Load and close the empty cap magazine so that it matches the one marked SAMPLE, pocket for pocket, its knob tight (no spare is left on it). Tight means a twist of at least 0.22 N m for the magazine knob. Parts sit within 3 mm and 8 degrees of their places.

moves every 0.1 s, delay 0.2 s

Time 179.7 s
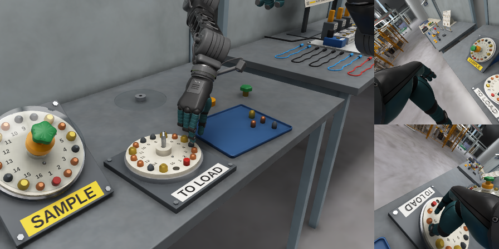C527 R510602440500600500454500411016t515525624i515569626m506544574r490540566e513540550 L540516400500600500568500573096t515512623i521394624m504394625r487393622e607539433

R537500540500497499500
R537499540500497499500
R537500540501496500500
R537500540501496500500
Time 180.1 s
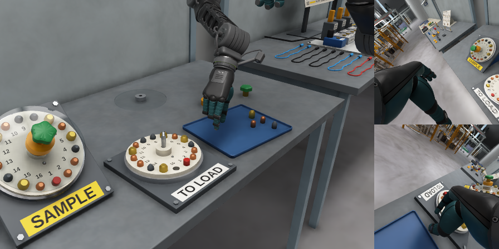C527 R526602456500600499458500409016t515525624i515569626m506544574r490540566e516538565 L540516400500600500568500573096t515512623i521394624m504394625r487393622e607539433

R536500540500497500500
R536500539500497500500e509487529
R536501539500497500500e508487526
R531507533500497500500
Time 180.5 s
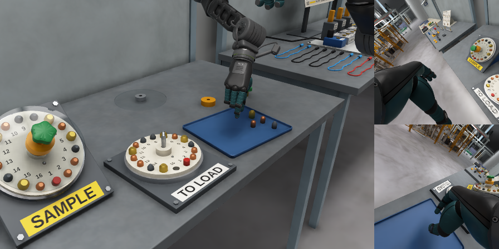C527 R541602473500600500462500407016t515525624i515569626m506544574r490540566e521534580 L540516400500600500568500573096t515512623i521394624m504394625r487393622e607539433

R523515526
R514521515501498500500
R506522506
R501517501
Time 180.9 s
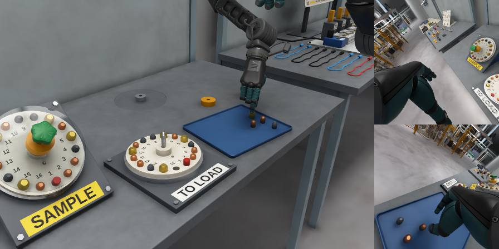C527 R553606486500600500465500406016t515525624i515569626m506544574r490540566e525530589 L540516400500600500568500573096t515512623i521394624m504394625r487393622e607539433

hold
R500502500
hold
hold
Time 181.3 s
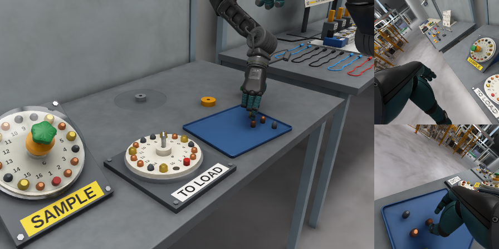C527 R554612487500600500466500406016t515525624i515569626m506544574r490540566e527531589 L540516400500600500568500573096t515512623i521394624m504394625r487393622e607539433

R499508499499500499500
R498515499
R499516499
R500512500
R500507500
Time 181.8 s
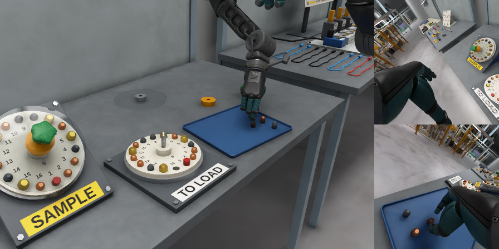C527 R554615487501600500466500406016t515525624i515569626m506544574r490540566e528532588 L540516400500600500568500573096t515512623i521394624m504394625r487393622e607539433

hold
hold
R500500500
Rt500505500i500494500
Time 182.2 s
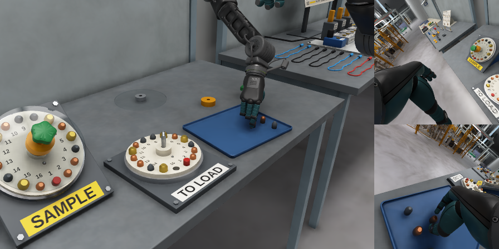C527 R554618487501600499466500406016t515525624i515569626m506544574r490540566e529533587 L540516400500600500568500573096t515512623i521394624m504394625r487393622e607539433

hold
Ri500494500
Rt499504500i500494500
Rt499504500i500494500
Rt500504500i501493500
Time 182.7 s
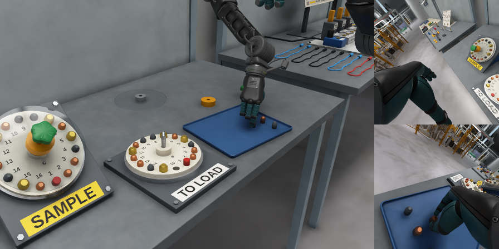C527 R554618487501600499466500406008t516530624i515562626m506544574r490540566e529533587 L540516400500600500568500573096t515512623i521394624m504394625r487393622e607539433

Rt500501500i500496499
Rt501506498i501493497m500500499r500500499
Rt501511497i502489496m500500497r500500497
Rt501513496i502489496
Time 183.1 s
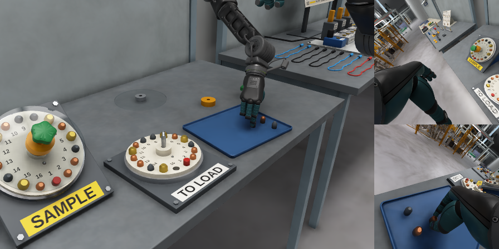C527 R554618486501600499466500406005t515531625i516559626m506544574r490540566e529533587 L540516400500600500568500573096t515512623i521394624m504394625r487393622e607539433

R500498500t501513496i502488496m500500497r500500497
R499486499m500500497r500500497
R496474495m500500497
R485473483500499500500t501511497m500500497r500500497e482497492
